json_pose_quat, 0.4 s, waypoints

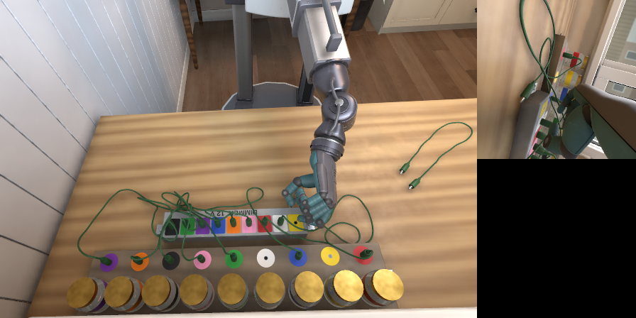R 808 39 64, 48 -75 -46, 84 54 0, 7, tips 18 29 104, 18 67 105, 6 36 87, -8 31 78, -19 32 70. Base. Camera 1026 -17 582, -55 -11 -83, -12 99 -5
{"arm": {"position": [0.808, 0.039, 0.064], "rotation": [0.454, 0.412, 0.750, -0.248], "gripper": 0.007, "thumb": [0.018, 0.029, 0.104], "index": [0.018, 0.067, 0.105], "middle": [0.006, 0.036, 0.087], "ring": [-0.008, 0.031, 0.078], "little": [-0.019, 0.032, 0.070]}, "base": [0.000, 0.000, 0.000]}

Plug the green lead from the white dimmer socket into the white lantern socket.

{"arm": {"position": [0.797, 0.059, 0.085], "rotation": [0.425, 0.516, 0.706, -0.234], "gripper": 0.008, "middle": [0.006, 0.037, 0.087], "ring": [-0.008, 0.031, 0.077], "little": [-0.018, 0.032, 0.071]}}
